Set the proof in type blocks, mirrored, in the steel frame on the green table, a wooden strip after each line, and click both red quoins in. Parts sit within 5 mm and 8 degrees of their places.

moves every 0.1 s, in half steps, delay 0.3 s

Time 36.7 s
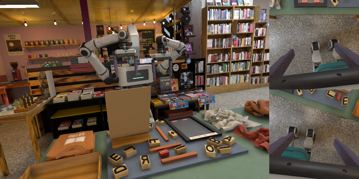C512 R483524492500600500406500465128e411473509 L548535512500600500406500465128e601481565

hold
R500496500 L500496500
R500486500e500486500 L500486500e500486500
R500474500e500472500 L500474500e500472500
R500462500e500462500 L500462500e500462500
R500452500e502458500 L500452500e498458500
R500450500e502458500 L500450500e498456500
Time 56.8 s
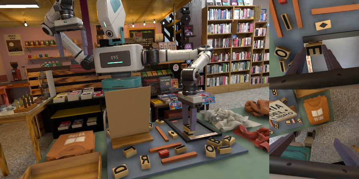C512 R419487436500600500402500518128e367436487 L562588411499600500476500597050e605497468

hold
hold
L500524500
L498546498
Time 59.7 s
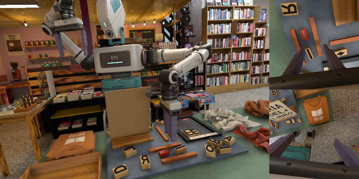C512 R419487435500600500402500518128e367436487 L529586388501600500486500599059e587496435

L422508449498504500500
L437508460
L460510473498502502500
L477510484
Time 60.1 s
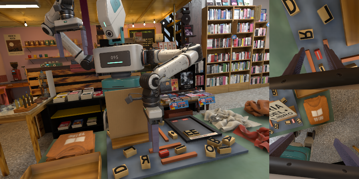C512 R419487435500600500402500518128e367436487 L509587375501600501489499599059e568497420

L489506493
hold
hold
L502500500
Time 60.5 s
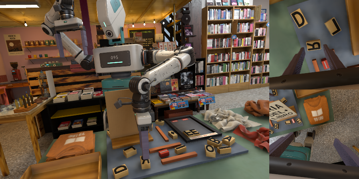C512 R419487435500600500402500518128e367436487 L501589370500600501490499600059e557500415

hold
hold
L500524500
L500548500e488518497
L500548500500500498500
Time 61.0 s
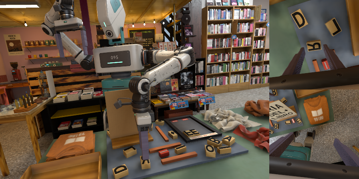C512 R419487435500600500402500518128e367436487 L501589370500600500490500600059e557500415

L500530498498500498487
L500516500
hold
L500500500500502502500
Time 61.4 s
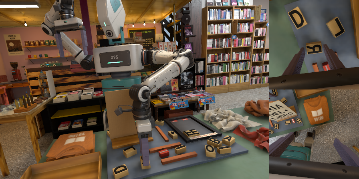C512 R419487435500600500402500518128e367436487 L501597369500600500490500600059e555503415

hold
L500500500500500500500
L500500500500500500495
hold
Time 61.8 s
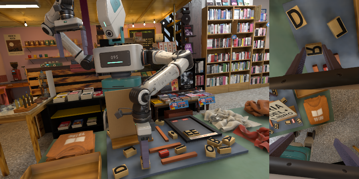C512 R419487435500600500402500518128e367436487 L501599370500600500491500600050e555504415

hold
L500468500
L502438502500494500500
L515442509500474500500
L529462520502452500500e537474513
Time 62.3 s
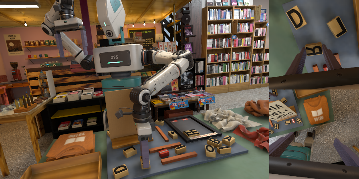C512 R419487435500600500402500518128e367436487 L501598370500600500491500600050e555504415

L542478525502436500500e545480519
L550488529502430500500e550484523
L554494532502428500500
L555496534502428500500
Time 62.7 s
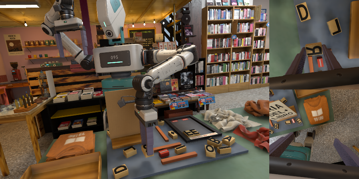C512 R419487435500600500402500518128e367436487 L506587372500600499466501594050e561498417

L555498534500428500500
L555500534500428500500
L557500534502428500500
L557502534502428500500e547496539
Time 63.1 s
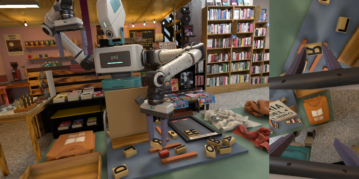C512 R419487435500600500402500518128e367436487 L518585380500600500421500562050e573496423

L557502534502428500500e543496541
L559500534500428500500e543498545
L559502536500428500500
L559502536502428500500
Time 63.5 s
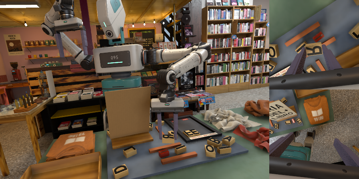C512 R419487435500600500402500518128e367436487 L530585387500600499401500511050e584496432

L559502536502428500500
L559502536500428500500
L561502536500428500500
L561502536500428500500
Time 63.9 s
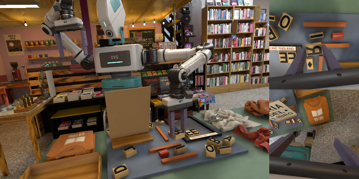C512 R419487435500600500402500518128e367436487 L543586395500600500410500456050e594496444

L561504538502428500500
L561504538502428500500
L563504536500428498500
L563506536500430498500
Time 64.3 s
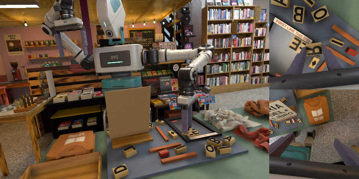C512 R419487435500600500402500518128e367436487 L557586404500600499447499415050e602497458

L557508534500438500500
L548510531500448500500e508504552
L534510522500466500500e503506536
L521508513500484500500e501504520
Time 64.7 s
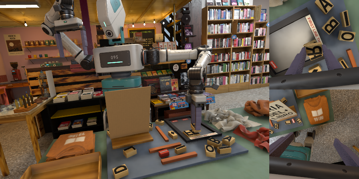C512 R419487435500600500402500518128e367436487 L570588412500600500499500400050e606497472

L510506505502494500500
hold
hold
hold
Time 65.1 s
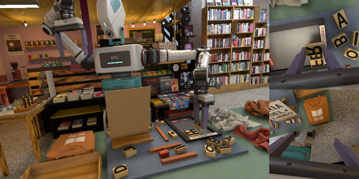C512 R419487436500600500402500518128e367436487 L577590416500600500521500402050e607498481

L500524500498500500500
L500546498
L498538494
L495518492500500500510
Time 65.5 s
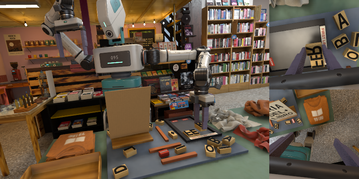C512 R419487435500600500402500518128e367436487 L577590416500600500521500402050e607498480

L498506494500500500506
L500502496
hold
L500500496
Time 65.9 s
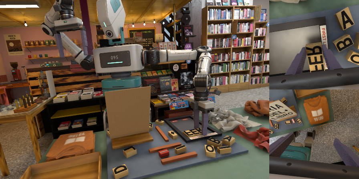C512 R419487435500600500402500518128e367436487 L577597416500600500521500402050e607498476

hold
hold
hold
L500474500
L500448498500504500500
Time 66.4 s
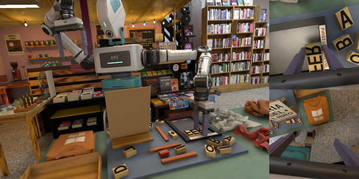C512 R419487435500600500402500518128e367436487 L576598415500600500521500402056e607498476

L503448488500520500500
L506460475500540500500
L509476463500556500500
L511488455500564498500
